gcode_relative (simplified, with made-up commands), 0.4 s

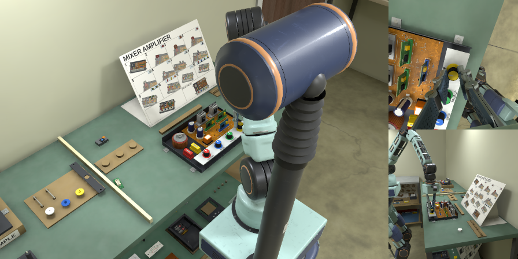R 362 -343 916, 0 0 -100, -86 -51 0, 21. Base. Camera -273 573 1904, 51 -53 -68, -72 -70 1

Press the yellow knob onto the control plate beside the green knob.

G91 G1 X0.3 Y0.1 Z-13.1 A0.0 B0.0 C0.0 S0.0
